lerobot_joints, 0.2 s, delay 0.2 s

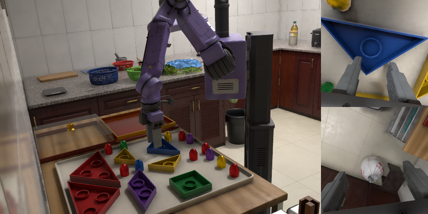R joints 150 61 46 124 85 104 -140, 400 -246 200, 0 0 -100, 36 93 0, 94. L joints 152 -4 -38 135 51 -36 -26, 311 418 52, 0 0 -100, -58 82 0, 45. Torso joints 726. Base. Camera 94 1388 502, 18 -93 -31, -98 -16 -8
{"right_j1.pos": 149.7, "right_j2.pos": 60.9, "right_j3.pos": 46.1, "right_j4.pos": 123.5, "right_j5.pos": 84.7, "right_j6.pos": 103.7, "right_j7.pos": -140.2, "right_grip.pos": 100, "left_j1.pos": 151.6, "left_j2.pos": -3.9, "left_j3.pos": -38.0, "left_j4.pos": 134.6, "left_j5.pos": 50.6, "left_j6.pos": -36.2, "left_j7.pos": -25.7, "left_grip.pos": 48, "t1.pos": 726.0, "forward.pos": 0.0, "left.pos": 0.0, "turn_left.pos": 0.0}

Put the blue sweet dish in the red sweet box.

{"right_j1.pos": 149.6, "right_j2.pos": 60.9, "right_j3.pos": 46.1, "right_j4.pos": 123.5, "right_j5.pos": 84.8, "right_j6.pos": 103.7, "right_j7.pos": -140.2, "right_grip.pos": 100, "left_j1.pos": 153.3, "left_j2.pos": -5.4, "left_j3.pos": -37.0, "left_j4.pos": 137.3, "left_j5.pos": 50.8, "left_j6.pos": -35.3, "left_j7.pos": -25.7, "left_grip.pos": 48, "t1.pos": 726.0, "forward.pos": -0.1, "left.pos": 0.0, "turn_left.pos": 0.0}
